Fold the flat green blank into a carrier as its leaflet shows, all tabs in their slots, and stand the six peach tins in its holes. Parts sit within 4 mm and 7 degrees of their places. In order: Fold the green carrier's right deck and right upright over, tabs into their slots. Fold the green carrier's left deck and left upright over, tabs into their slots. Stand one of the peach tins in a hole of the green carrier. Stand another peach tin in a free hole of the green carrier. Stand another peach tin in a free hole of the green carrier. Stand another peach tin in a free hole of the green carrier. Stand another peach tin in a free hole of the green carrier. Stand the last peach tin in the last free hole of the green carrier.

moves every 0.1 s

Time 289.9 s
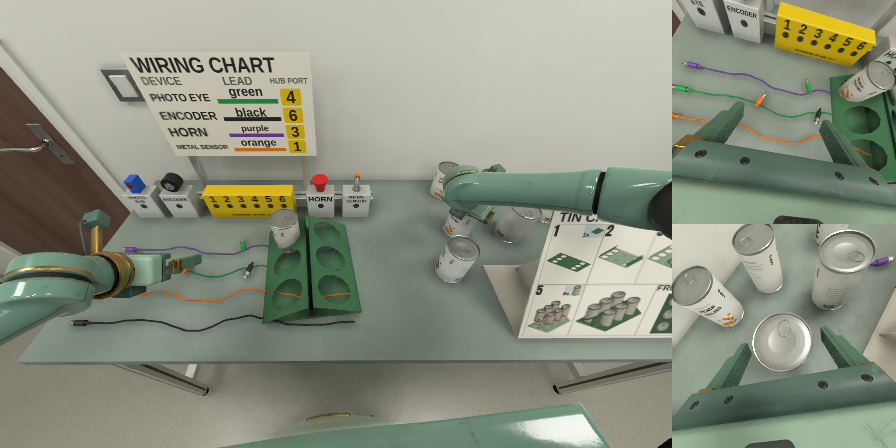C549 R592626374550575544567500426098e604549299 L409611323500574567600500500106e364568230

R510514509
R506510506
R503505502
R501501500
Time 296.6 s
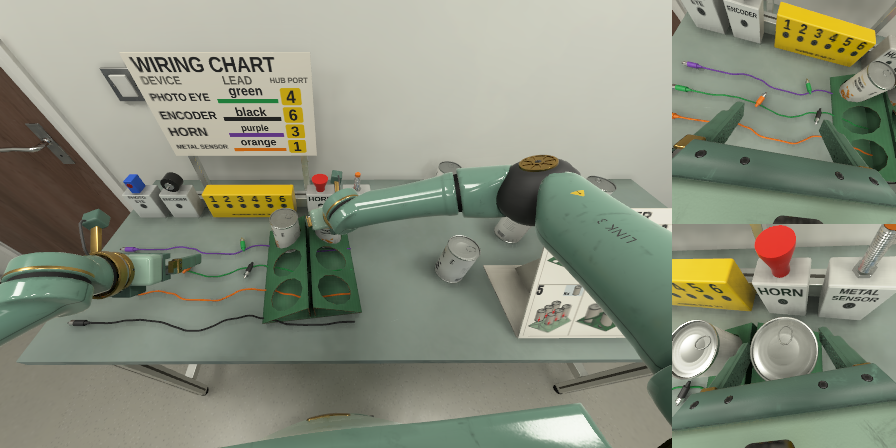C549 R490625369478574563595500533093e565555313 L409611323500574567600500500106e364568230

R506460492
R509456490500501500503e515468502
R520464489500507500500e516473500
R531475488499514500506
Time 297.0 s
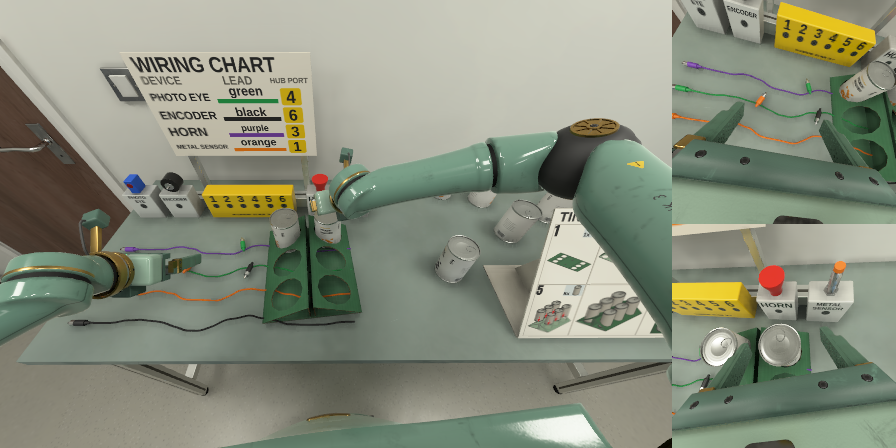C549 R497608364483574565597500526099e572544314 L409611323500574567600500500106e364568230

R538482488499518500500
R541484487500518500503
R542485487500518499500
R542485487500518499503
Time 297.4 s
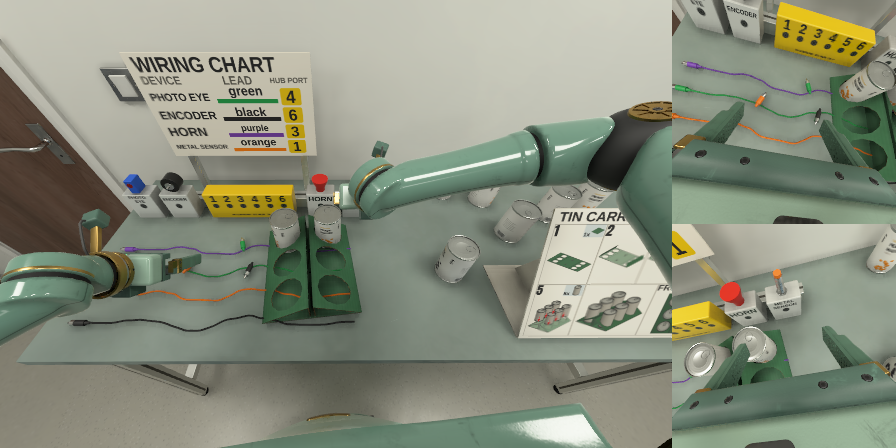C549 R514601359500574567600500499105e581538311 L409611323500574567600500500106e364568230

R542485486500518499500
R540486487500518499500
R531489490500515499500
R521493493500510500500
